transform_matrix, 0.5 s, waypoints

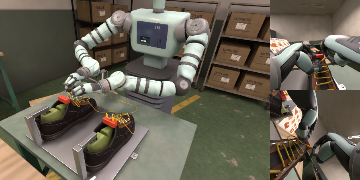R 591 -151 145, 80 -7 -59, 58 35 74, 0, tips 15 32 91, 16 44 92, 5 37 54. L 584 -112 140, 47 -71 -53, -84 -19 -50, 5, tips 15 -26 90, 15 -52 92, 5 -36 62. Base. Camera 927 361 491, -76 -41 -50, -50 86 6
right matrix: -0.155 0.579 0.801 0.591 0.933 0.352 -0.073 -0.151 -0.324 0.736 -0.595 0.145; gripper: 0.000; thumb: 0.015 0.032 0.091; index: 0.016 0.044 0.092; middle: 0.005 0.037 0.054
left matrix: -0.258 -0.845 0.468 0.584 -0.679 -0.186 -0.710 -0.112 0.687 -0.502 -0.525 0.140; gripper: 0.005; thumb: 0.015 -0.026 0.090; index: 0.015 -0.052 0.092; middle: 0.005 -0.036 0.062
base: 0.000 0.000 0.000

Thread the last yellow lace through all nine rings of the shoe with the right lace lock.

right matrix: -0.155 0.580 0.800 0.591 0.934 0.351 -0.074 -0.150 -0.323 0.735 -0.595 0.145; thumb: 0.015 0.037 0.088; index: 0.017 0.039 0.089; middle: 0.005 0.038 0.053
left matrix: -0.272 -0.834 0.480 0.583 -0.669 -0.195 -0.718 -0.113 0.692 -0.516 -0.505 0.140; gripper: 0.006
